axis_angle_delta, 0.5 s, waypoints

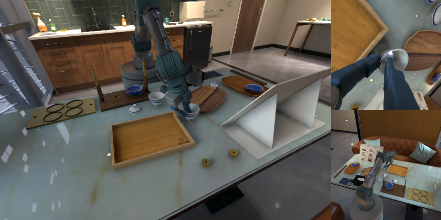R 653 -254 804, 0 41 -91, -1 91 41, 16. Base. Camera 988 -703 1187, -60 57 -56, 71 71 -3

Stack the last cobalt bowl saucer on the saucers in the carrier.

position: 0.0 -0.9 2.9; rotation: -0.49 -0.72 -0.49 0.1
base: 0.0 0.0 0.0
